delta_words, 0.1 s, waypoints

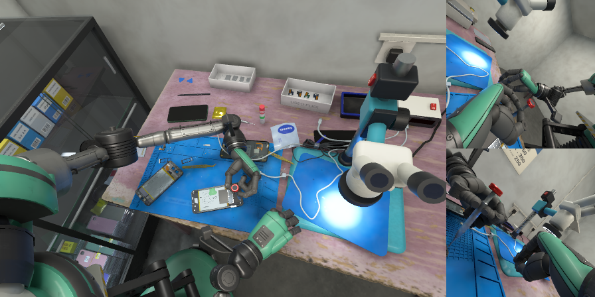R 61 645 171, 49 79 37, 56 -61 56, 0, tips 13 40 123, 21 48 125, 4 50 125, -12 51 122, -28 53 109. L -60 602 220, -45 14 -88, -89 -3 45, 0, tips 18 -38 105, 19 -54 107, 7 -45 63, -10 -43 56, -22 -41 51. Camera 694, -13 84 52, 99 15 0

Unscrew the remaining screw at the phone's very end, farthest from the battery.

R right 0 open 1t502504500i500502500m500500500r500500500l500501500 L down 1 tipaway 0t503485491i503514491m500501501r500500500l501500501
